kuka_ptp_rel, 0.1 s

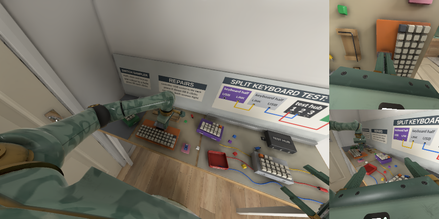R joints -33 45 23 103 -57 65 -131, 351 -366 165, 65 76 -9, 75 -61 24, 110. L joints 55 28 -66 87 92 -111 168, 475 156 51, 0 0 -100, -99 17 0, 5. Torso joints 414. Base. Head 21 47. Camera 116 28 599, 64 24 -73, 36 -93 0

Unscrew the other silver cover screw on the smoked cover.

L: PTP_REL {A1 0.11, A2 0.05, A3 -0.01, A4 0.12, A5 0.18, A6 -0.13, A7 -0.01}
L: GRIP(0.4)
